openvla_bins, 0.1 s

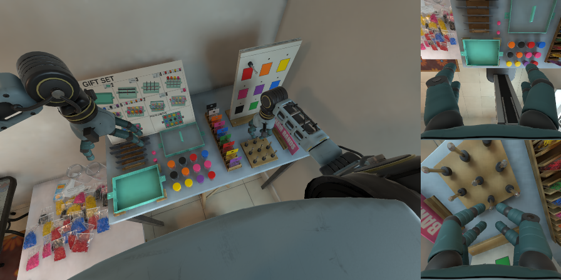R 217 -31 769, 0 51 86, -98 -17 9, 17, tips 18 -16 131, 19 17 131, -19 16 131, -19 -16 131. L -264 11 468, 0 50 87, 95 -28 16, 112, tips 19 66 131, 19 -66 131, -19 -66 131, -19 66 131. Base. Camera 724, 0 -50 -87

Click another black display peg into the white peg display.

128 131 133 128 128 128 39 128 128 128 128 128 128 128 128 128 128 128 128 128 128 128 128 128 128 255 128 128 128 128 128 128 128 128 128 128 128 128 128 128 128
